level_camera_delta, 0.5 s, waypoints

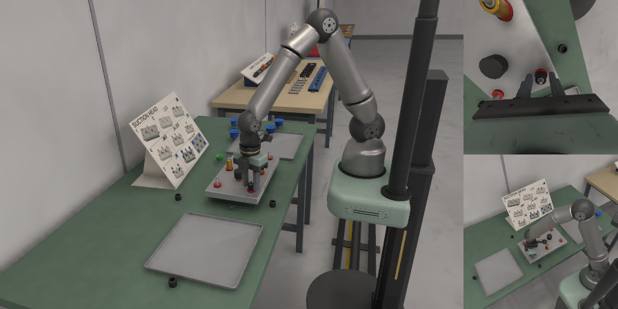R 34 615 1029, 0 100 0, 74 0 -67, 35. Base. Camera 700, -2 44 90, 100 5 0

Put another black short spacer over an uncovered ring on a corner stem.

R467449507500500500505 B500500500
